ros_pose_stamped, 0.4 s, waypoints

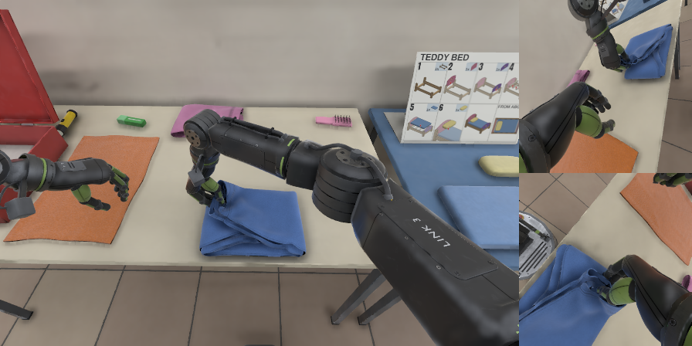R 489 110 72, -1 -49 -87, 1 87 -49, 0, tips 19 41 124, 23 59 126, 4 53 125, -13 50 122, -27 52 109. L 432 330 149, 5 -6 -100, -69 72 -8, 22, tips 15 -28 124, 21 -65 126, 4 -66 125, -12 -66 122, -28 -68 109. Base. Head 0 48. Camera 102 4 610, 67 0 -74, 0 -100 0
right_pose: {position: {x: 0.4887, y: 0.1096, z: 0.0716}, orientation: {x: -0.008, y: -0.967, z: 0.253, w: 0.004}}
right_gripper: {position: 0.0001}
right_thumb: {thumb_x: 0.0190, thumb_y: 0.0408, thumb_z: 0.1238}
right_index: {index_x: 0.0227, index_y: 0.0588, index_z: 0.1260}
right_middle: {middle_x: 0.0037, middle_y: 0.0531, middle_z: 0.1247}
right_ring: {ring_x: -0.0128, ring_y: 0.0498, ring_z: 0.1219}
right_little: {little_x: -0.0275, little_y: 0.0520, little_z: 0.1094}
left_pose: {position: {x: 0.4319, y: 0.3298, z: 0.1495}, orientation: {x: -0.373, y: 0.927, z: -0.038, w: 0.014}}
left_gripper: {position: 0.0222}
left_thumb: {thumb_x: 0.0152, thumb_y: -0.0282, thumb_z: 0.1243}
left_index: {index_x: 0.0212, index_y: -0.0651, index_z: 0.1259}
left_middle: {middle_x: 0.0042, middle_y: -0.0658, middle_z: 0.1255}
left_ring: {ring_x: -0.0124, ring_y: -0.0660, ring_z: 0.1216}
left_little: {little_x: -0.0278, little_y: -0.0680, little_z: 0.1095}
base: {forward: 0.0000, left: 0.0000, turn_left: 0.000}
head: {pan: 0.001, tilt: 0.837}

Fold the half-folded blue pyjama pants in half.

right_pose: {position: {x: 0.4860, y: 0.1103, z: 0.0686}, orientation: {x: -0.008, y: -0.967, z: 0.253, w: 0.004}}
right_gripper: {position: 0.0000}
right_thumb: {thumb_x: 0.0218, thumb_y: 0.0808, thumb_z: 0.0993}
right_index: {index_x: 0.0191, index_y: 0.0338, index_z: 0.1146}
right_middle: {middle_x: 0.0053, middle_y: 0.0425, middle_z: 0.1187}
right_little: {little_x: -0.0274, little_y: 0.0519, little_z: 0.1094}
left_pose: {position: {x: 0.4320, y: 0.3299, z: 0.1494}, orientation: {x: -0.373, y: 0.927, z: -0.038, w: 0.014}}
left_gripper: {position: 0.0219}
left_thumb: {thumb_x: 0.0152, thumb_y: -0.0285, thumb_z: 0.1243}
left_index: {index_x: 0.0212, index_y: -0.0650, index_z: 0.1259}
left_middle: {middle_x: 0.0043, middle_y: -0.0661, middle_z: 0.1253}
left_ring: {ring_x: -0.0123, ring_y: -0.0663, ring_z: 0.1215}
left_little: {little_x: -0.0278, little_y: -0.0681, little_z: 0.1095}
